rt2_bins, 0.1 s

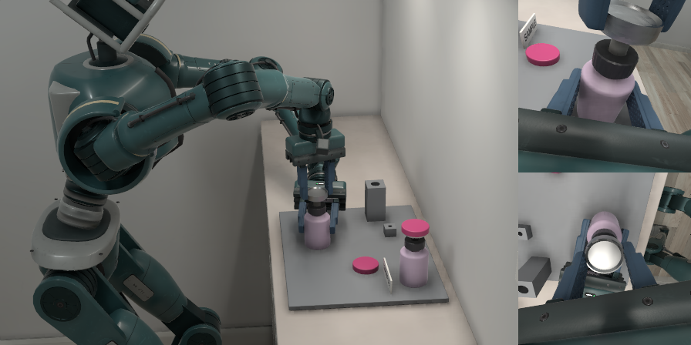R 441 -105 138, 0 0 -100, -94 -34 0, 44. L 441 -108 56, -13 -96 -26, -99 13 0, 53. Base. Camera 362 -1681 928, -2 90 -43, 100 0 -4

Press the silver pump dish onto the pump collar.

0 128 128 126 128 128 128 176 128 128 128 128 128 128 154 128 128 128
